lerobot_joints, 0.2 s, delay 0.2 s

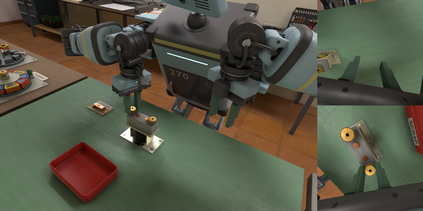R joints 124 21 -77 106 97 -102 -167, 442 -44 112, 1 1 -100, 96 -29 1, 24. L joints 137 52 -78 120 112 -106 -129, 402 224 182, 0 0 -100, 37 93 0, 46. Torso joints 363. Base. Camera 855 303 502, -70 -42 -57, -55 83 6
{"right_j1.pos": 123.6, "right_j2.pos": 20.9, "right_j3.pos": -77.0, "right_j4.pos": 106.4, "right_j5.pos": 96.6, "right_j6.pos": -101.9, "right_j7.pos": -166.9, "right_grip.pos": 22, "left_j1.pos": 136.9, "left_j2.pos": 51.7, "left_j3.pos": -78.0, "left_j4.pos": 120.2, "left_j5.pos": 112.5, "left_j6.pos": -105.9, "left_j7.pos": -128.8, "left_grip.pos": 41, "t1.pos": 362.9, "forward.pos": 0.0, "left.pos": 0.0, "turn_left.pos": 0.0}

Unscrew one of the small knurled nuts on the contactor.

{"right_j1.pos": 128.2, "right_j2.pos": 21.8, "right_j3.pos": -81.6, "right_j4.pos": 106.6, "right_j5.pos": 99.5, "right_j6.pos": -98.2, "right_j7.pos": -127.1, "right_grip.pos": 34, "left_j1.pos": 137.1, "left_j2.pos": 51.6, "left_j3.pos": -77.9, "left_j4.pos": 120.0, "left_j5.pos": 112.6, "left_j6.pos": -106.0, "left_j7.pos": -128.8, "left_grip.pos": 41, "t1.pos": 361.5, "forward.pos": -0.1, "left.pos": 0.1, "turn_left.pos": 0.0}
